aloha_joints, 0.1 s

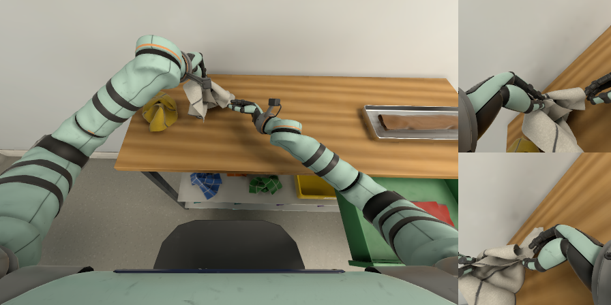R joints 31 31 -40 105 24 -36 149, 532 -10 920, 30 95 0, 83 -26 -50, 22, tips 13 22 105, 18 56 106, 3 56 105. L joints 54 35 -35 114 57 -103 86, 546 77 1004, 23 -14 -96, -96 12 -25, 0, tips 14 -32 105, 22 -41 105, 2 -40 106. Torso joints 248. Base. Head 0 55. Camera 125 0 1355, 47 0 -88, 0 -100 0
[0.950, 0.612, -0.612, 1.998, 0.998, -1.797, 1.504, 0.00, 0.014, -0.032, 0.105, 0.022, -0.041, 0.105, 0.002, -0.040, 0.106, 0.536, 0.542, -0.695, 1.840, 0.426, -0.623, 2.592, 0.27, 0.013, 0.022, 0.105, 0.018, 0.056, 0.106, 0.003, 0.056, 0.105, 0.248, 0.000, 0.000, 0.000, 0.001, 0.959]

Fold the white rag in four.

[0.950, 0.612, -0.612, 1.998, 0.998, -1.797, 1.504, 0.00, 0.014, -0.053, 0.097, 0.016, -0.030, 0.100, 0.004, -0.034, 0.103, 0.550, 0.504, -0.698, 1.813, 0.415, -0.634, 2.590, 0.24, 0.013, 0.022, 0.105, 0.018, 0.055, 0.106, 0.003, 0.056, 0.105, 0.248, 0.000, 0.000, 0.000, -0.001, 0.959]
